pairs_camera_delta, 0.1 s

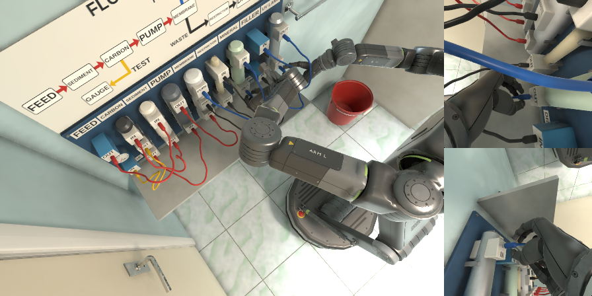R 265 -317 993, -95 -17 25, 9 64 77, 22, tips 15 29 124, 24 65 125, 6 66 125, -10 41 65, -22 40 56. L 117 -212 967, -21 -38 90, 56 -80 -21, 12, tips 14 -32 124, 24 -60 126, 5 -58 126, -10 -43 56, -22 -42 51. Base. Camera 972, -11 -36 -92

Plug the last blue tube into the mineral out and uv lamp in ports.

R: position x=+3 y=+6 z=-6 rotation rx=-4.8 ry=+10.7 rz=+14.3 grip=-11 thumb thumb_x=+0 thumb_y=+6 thumb_z=+0 index index_x=+0 index_y=-4 index_z=+0 middle middle_x=+0 middle_y=-4 middle_z=+0 ring ring_x=+0 ring_y=+0 ring_z=+0 little little_x=+1 little_y=-1 little_z=+4 | L: position x=+8 y=+5 z=-2 rotation rx=+11.1 ry=-7.9 rz=-14.6 grip=+6 thumb thumb_x=+1 thumb_y=+0 thumb_z=+0 index index_x=+0 index_y=+0 index_z=-1 middle middle_x=+1 middle_y=-1 middle_z=-1 ring ring_x=+0 ring_y=+3 ring_z=+7 little little_x=+1 little_y=+2 little_z=+7 | base forward=+0 left=+0 turn_left=+0.0
